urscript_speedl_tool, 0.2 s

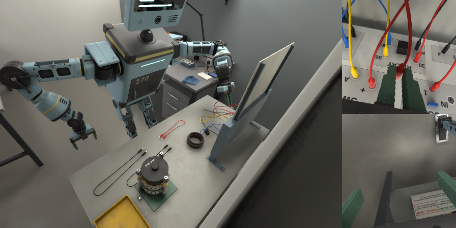R -472 845 632, 1 100 2, 72 -2 70, 110. L 407 559 766, 35 84 -42, 76 1 65, 11. Base. Camera 1563, 6 66 75, 100 -9 0

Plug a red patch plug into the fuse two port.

speedl(in_tool([0.000, 0.000, 0.000, 0.00, 0.00, 0.00]), a=5) # right
rq_move(0) # right
speedl(in_tool([-0.035, 0.164, 0.032, -0.11, -0.12, -0.18]), a=5) # left
rq_move(254) # left
set_base([0.000, 0.000, 0.00])
